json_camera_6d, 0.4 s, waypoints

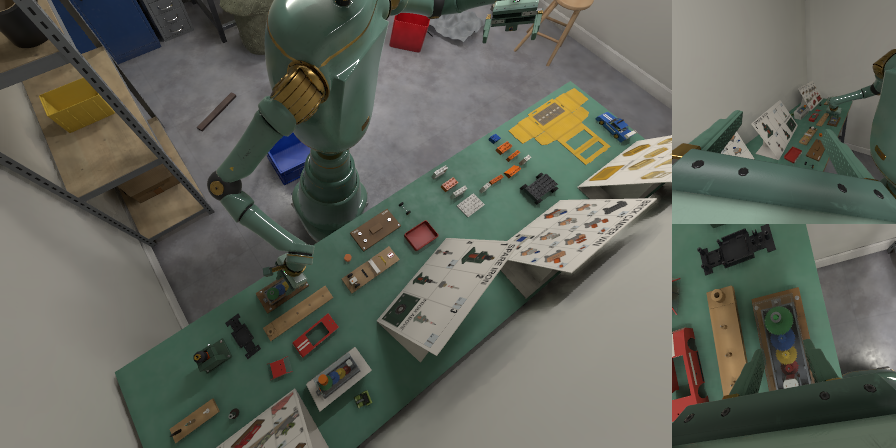R -178 208 1031, -35 58 74, -57 -76 32, 53. L 486 -529 842, -33 90 -30, -88 -18 43, 110. Base. Camera 1092, 2 -38 -93
{"right": {"position": [-0.178, 0.208, 1.031], "rotation": [-0.742, 0.308, -0.596, -0.571, -0.757, 0.319], "gripper": 0.053}, "left": {"position": [0.486, -0.529, 0.842], "rotation": [-0.329, -0.403, -0.854, -0.885, -0.185, 0.428], "gripper": 0.110}, "base": [0.000, 0.000, 0.000]}

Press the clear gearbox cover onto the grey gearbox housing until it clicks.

{"right": {"position": [-0.178, 0.212, 1.042], "rotation": [-0.738, 0.308, -0.600, -0.571, -0.759, 0.312], "gripper": 0.040}, "left": {"position": [0.486, -0.528, 0.841], "rotation": [-0.330, -0.402, -0.854, -0.885, -0.184, 0.429], "gripper": 0.110}, "base": [0.000, 0.001, 0.000]}
